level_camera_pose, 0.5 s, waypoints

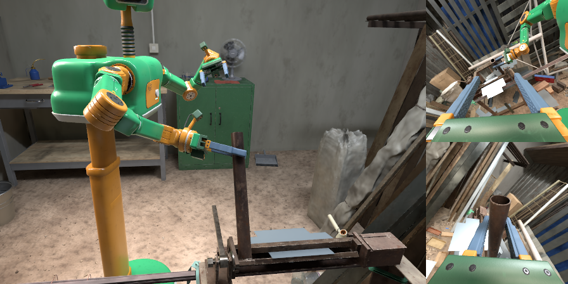R 84 298 681, 96 15 -24, -12 -54 -83, 35. L 10 147 1030, 7 28 -96, -93 37 4, 80. Camera 554, 1 36 93, 100 -2 0
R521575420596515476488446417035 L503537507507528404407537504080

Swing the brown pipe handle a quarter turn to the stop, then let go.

R518588438597504474487422439000 L502537507507528404407538504080
